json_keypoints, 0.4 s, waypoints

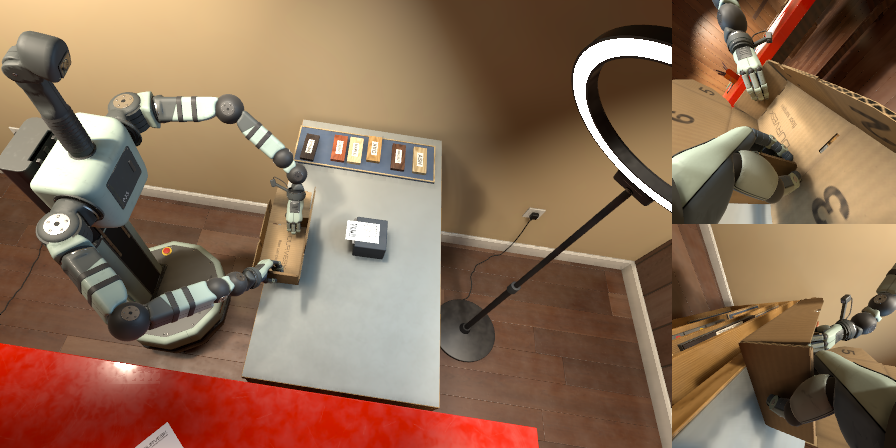R 575 -116 893, 56 2 -83, -1 100 2, 15, tips 13 31 103, 18 59 105, 4 58 105, -10 56 101. L 589 97 873, 1 -4 -100, -12 99 -4, 15, tips 13 -30 103, 18 -56 104, 4 -60 104, -10 -56 102. Base. Camera 756 -631 2179, -1 50 -86, 99 14 7
{"right": {"points": [507.7, -118.7, 992.6, 575.3, -133.8, 893.1, 574.9, -98.9, 893.6], "thumb": [13.3, 30.7, 102.8], "index": [17.5, 58.8, 105.0], "middle": [3.9, 57.6, 104.5], "ring": [-10.2, 56.2, 101.3]}, "left": {"points": [586.8, 101.4, 993.1, 586.5, 114.4, 872.5, 590.6, 79.3, 873.9], "thumb": [13.2, -29.8, 102.6], "index": [17.6, -55.9, 104.0], "middle": [3.5, -59.7, 104.3], "ring": [-10.4, -56.5, 102.3]}, "base": [0.0, 0.0, 0.000]}

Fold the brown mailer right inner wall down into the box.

{"right": {"points": [509.2, -117.8, 991.8, 576.4, -125.7, 892.3, 576.2, -105.5, 892.6], "thumb": [15.3, 52.8, 92.4], "index": [17.6, 45.8, 101.3], "middle": [4.1, 50.7, 102.1], "ring": [-10.1, 54.4, 100.8]}, "left": {"points": [585.4, 102.2, 976.7, 583.4, 119.8, 856.3, 588.0, 79.4, 857.2], "thumb": [13.2, -27.3, 103.6], "index": [17.6, -58.4, 105.1], "middle": [3.4, -62.7, 105.3], "ring": [-11.1, -57.1, 102.3]}, "base": [0.0, 0.1, 0.000]}
